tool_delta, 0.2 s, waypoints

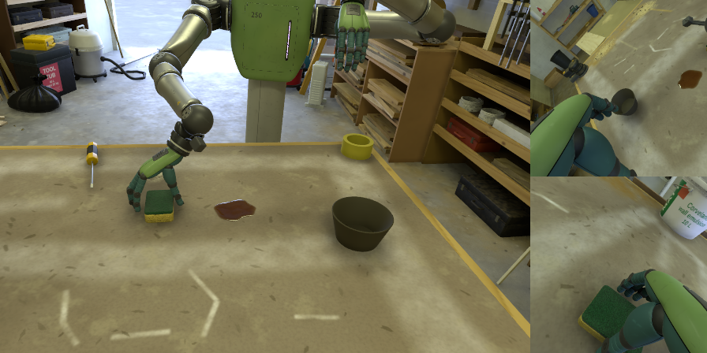R -217 557 775, 4 99 -14, -94 0 -33, 86, tips 15 -3 125, 21 96 125, 4 98 125, -12 98 122, -28 101 104. L 210 246 1013, 0 100 0, 5 0 100, 96, tips 15 12 123, 21 -106 124, 4 -106 125, -13 -107 122, -28 -104 102. Camera 585, 4 51 86, 100 -7 0

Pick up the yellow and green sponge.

R499500505500500500502t500498499i500500500m500501500r500500500l500497502
